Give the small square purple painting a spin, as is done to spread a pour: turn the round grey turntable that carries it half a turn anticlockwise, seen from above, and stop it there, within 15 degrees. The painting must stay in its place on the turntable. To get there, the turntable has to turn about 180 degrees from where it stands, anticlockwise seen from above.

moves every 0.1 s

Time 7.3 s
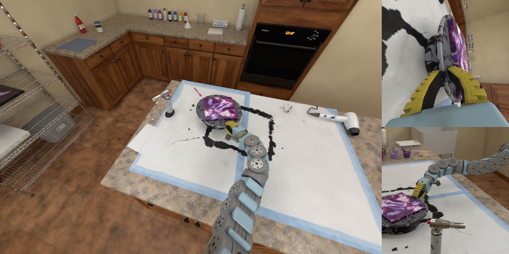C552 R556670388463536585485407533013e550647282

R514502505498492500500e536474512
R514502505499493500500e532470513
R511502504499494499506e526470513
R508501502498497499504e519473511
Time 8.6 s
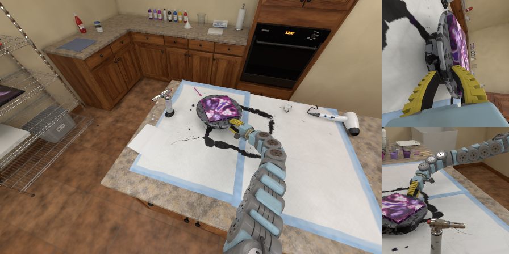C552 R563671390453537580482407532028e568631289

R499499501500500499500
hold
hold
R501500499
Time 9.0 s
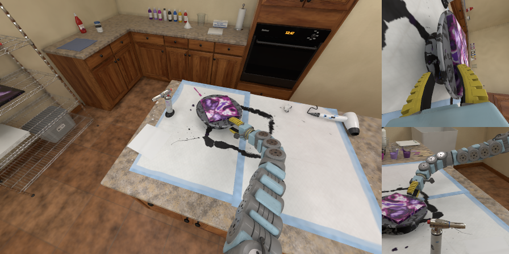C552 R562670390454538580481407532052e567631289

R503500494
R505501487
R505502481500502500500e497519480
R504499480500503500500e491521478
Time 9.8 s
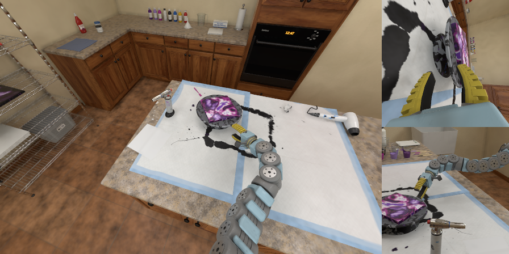C552 R563669376462538584484407534052e556648275

R484498492501506501500
R485498491501507500500
R480498492500509500500
R473496495500511500500
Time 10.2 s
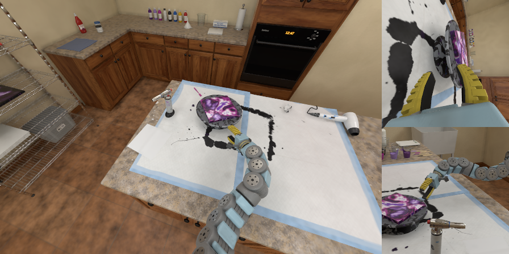C552 R557668373471538588488407536052e540656272

R467496497500513500500
R463495500501516500500
R460494503501518500500
R458495507500518500500
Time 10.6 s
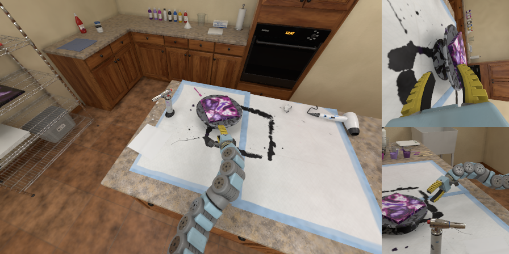C552 R540666372495538592498407538052e512660270

R459494512500518500500
R460495515500518500500
R461496517500518499500
R464496519500518499500e449488509
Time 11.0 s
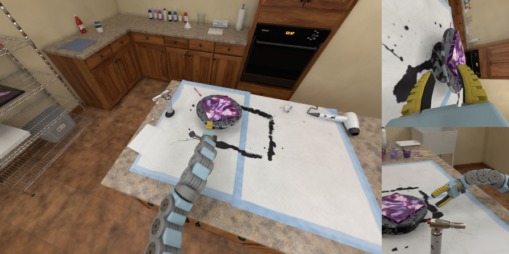C552 R524664378521539590509408537052e485656273

R466495521501517499500e461492511
R471494521501515499500e472494514
R472496522500514499500e480494519
R477495522500514499500
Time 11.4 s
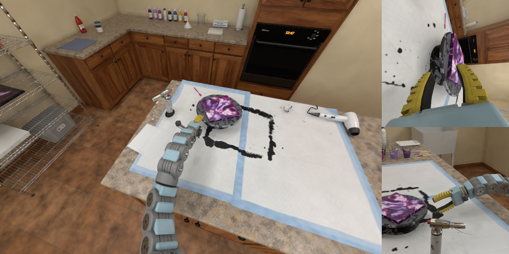C552 R513662386539538584516407534052e472653279

R478497523500514500500
R482497522500514500500
R488495518501511500500
R493498510501507501500
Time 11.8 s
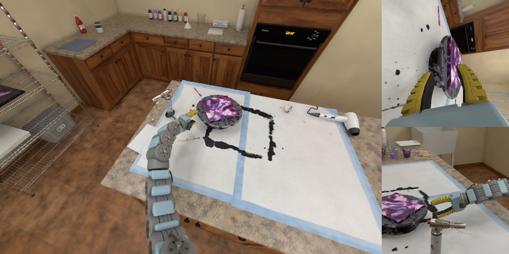C552 R505660396556537574522407529052e468649291

R497501503
hold
hold
hold
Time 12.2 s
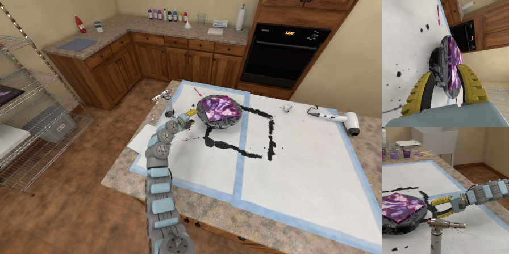C552 R505660396557537573523407529052e468648293

R502505501
R505511501
R508516503
R511519506
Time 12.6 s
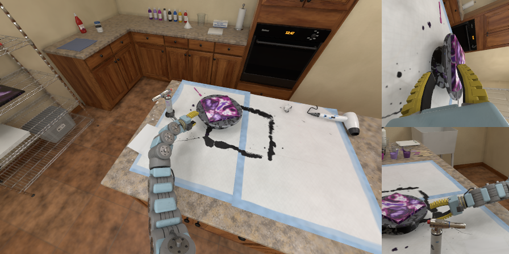C552 R507666398557537573523407529052e470650293

R513517511
R514513514
R514506514
R513505512
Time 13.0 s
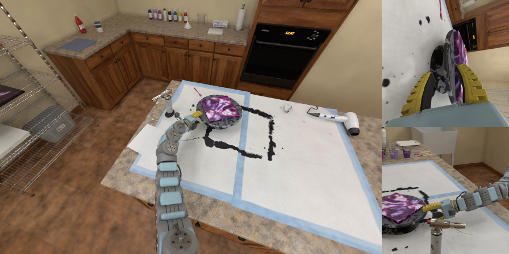C552 R513670403557537573523407529052e476650298

R509503508
R506500505
R503500502
hold
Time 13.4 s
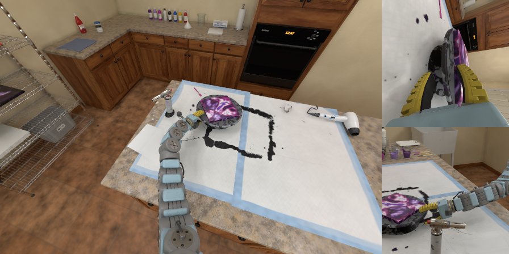C552 R516671406557537573523407529052e479649301

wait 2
R500500500500500500460
R500500500500500500460
R500500500500500500460
R500500500500500500467
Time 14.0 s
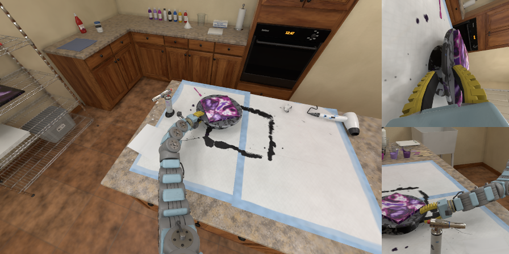C552 R516671406557537573523407529024e479649301

hold
hold
R500502498499499500500
R501502496499498500496
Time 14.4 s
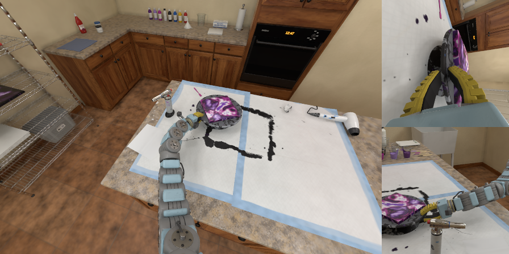C552 R516671405556537574522407529013e479649300

R504502491499494500500
R508502486499490500500
R511503482500488501500
R513502482500488501500
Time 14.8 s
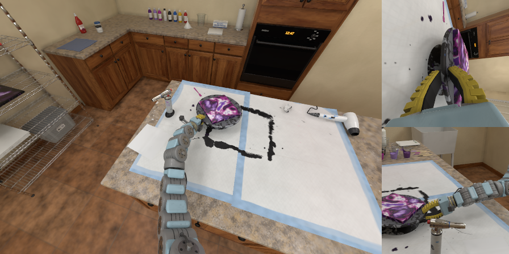C552 R519671400546537581518407532013e483654291

R514503483499488500500
R516503484499488500500
R517503485499488500500
R518503486499488500500e520505489
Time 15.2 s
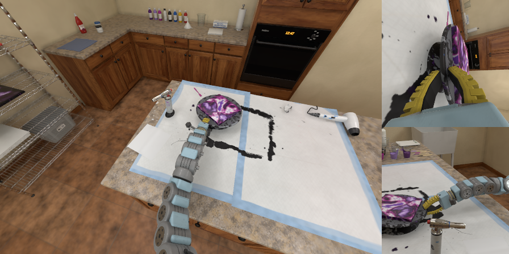C552 R526671394530537588512407535013e487654283

R520502487499487500500e527507491
R522503488499485500500e533506493
R524502490500484500500e542507495
R526502491499483500500e551506496
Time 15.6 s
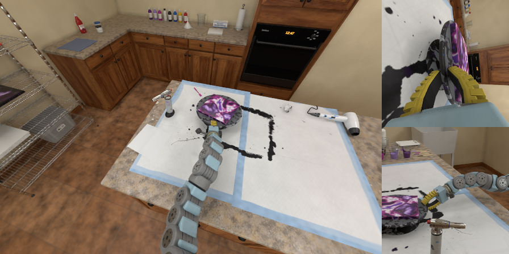C552 R535670389510537593504407536013e501657280

R527502493499483500500
R528502496499483500500
R529502498499483500500
R529502500499483500500
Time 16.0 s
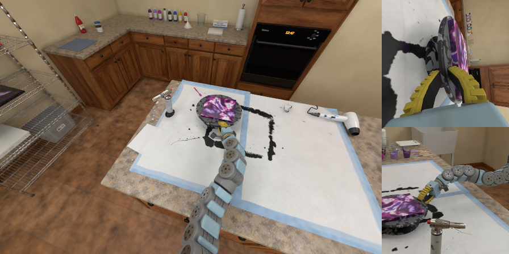C552 R547670387486536592494407536013e526657280

R526501502499484500500
R523502503498486500500
R516502503498490500500
R509501501499494499500
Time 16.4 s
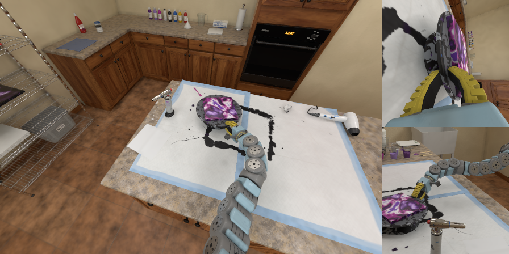C552 R556670388468536588488407534013e550648282

R503501500
hold
hold
R500501499499500500538
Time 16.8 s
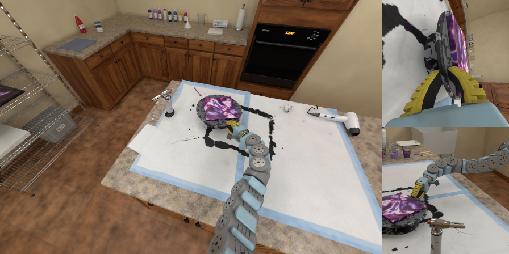C552 R557670389465536586486407534013e552646282

hold
hold
hold
hold
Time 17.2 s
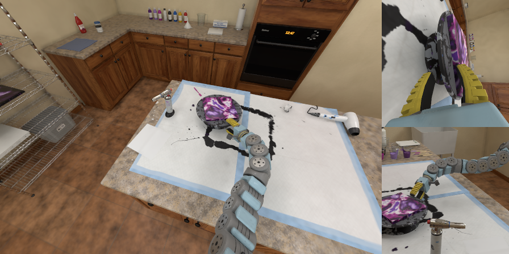C552 R557670388465537586486407534051e552646282

hold
R501500498
R502500494
R505499486
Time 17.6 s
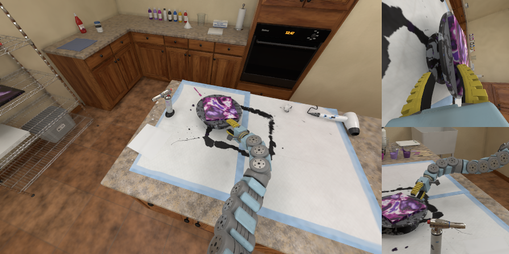C552 R558671387465537586486407535051e552647282

R509496476500502500500
R510491470500503500500
R508483470500504500500
R507472475500505500500
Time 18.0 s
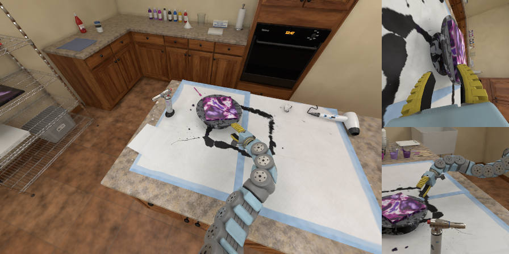C552 R562666375469538587487407536051e547652274

R504466481500506500500
R500461487501507500500
R498460493501507501500
R497465495500505501500
